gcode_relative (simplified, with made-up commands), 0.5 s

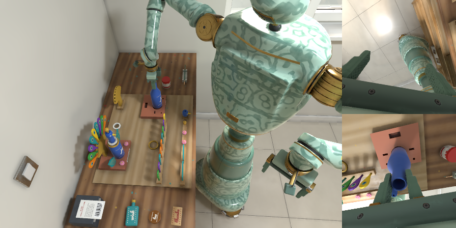R 186 -471 217, 0 0 -100, -74 -68 0, 27. L 291 288 386, 0 0 -100, 0 -100 0, 110. Base. Camera 709 253 1126, -39 -45 -80, -71 70 -5

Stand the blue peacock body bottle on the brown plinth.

T1 G91 G1 X0.0 Y0.5 Z-7.5 A-0.5 B-0.4 C0.0 S20.6
